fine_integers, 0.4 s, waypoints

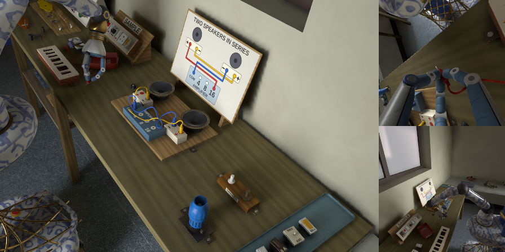R 463 -38 79, -54 -26 -80, 80 14 -59, 8, tips 0 -12 147, 12 3 145, -11 3 145. Base. Camera -258 -992 850, 64 41 -65, 59 -80 8
46348,-3804,7896,-17030,-21496,8281,792,0,-1169,14676,1183,313,14514,-1144,346,14473,0,0,0

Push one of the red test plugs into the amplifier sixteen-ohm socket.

39546,-13120,12315,-21553,-23552,6477,0,0,-968,14585,-97,78,13848,40,114,13871,-1,19,-1
